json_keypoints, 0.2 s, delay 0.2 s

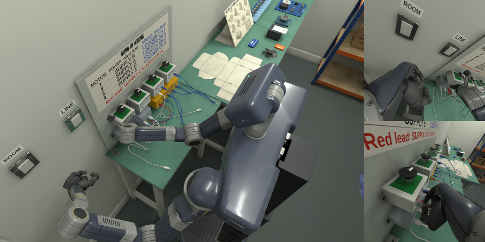R 593 -9 201, 45 -2 -89, 3 -100 4, 1, tips 15 36 106, 18 58 109, 7 45 63, -10 43 56, -22 42 51. L 495 314 371, 8 -87 -48, -94 -23 25, 11, tips 17 -28 106, 17 -66 108, 7 -43 74, -10 -40 66, -21 -39 60. Base. Camera 30 464 1216, 28 -51 -81, -86 -51 2
{"right": {"points": [538.4, -6.7, 307.7, 592.2, 0.9, 200.2, 592.9, -19.8, 201.1], "thumb": [14.6, 35.8, 106.2], "index": [18.1, 58.2, 109.3], "middle": [6.8, 45.0, 62.6], "ring": [-9.9, 43.3, 55.8], "little": [-21.7, 42.0, 51.0]}, "left": {"points": [484.5, 419.0, 429.4, 480.1, 310.8, 375.4, 509.2, 318.0, 367.5], "thumb": [17.4, -28.2, 106.2], "index": [17.4, -65.7, 107.6], "middle": [6.7, -42.9, 74.0], "ring": [-9.9, -40.3, 65.8], "little": [-21.3, -38.8, 59.7]}, "base": [0.0, 0.0, 0.000]}

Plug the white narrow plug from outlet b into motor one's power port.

{"right": {"points": [543.9, -5.9, 308.1, 598.2, 1.7, 200.9, 598.9, -18.3, 201.6], "thumb": [21.1, 58.7, 90.3], "index": [24.1, 34.4, 90.7], "ring": [-10.0, 43.4, 55.3], "little": [-22.0, 41.9, 51.5]}, "left": {"points": [485.6, 419.4, 428.8, 481.2, 311.1, 374.9, 510.4, 318.4, 366.9], "thumb": [17.2, -27.9, 106.2], "index": [17.3, -65.5, 107.6], "middle": [6.6, -42.9, 74.2], "ring": [-10.0, -40.2, 65.7], "little": [-21.0, -38.8, 59.8]}, "base": [0.2, 0.0, 0.000]}
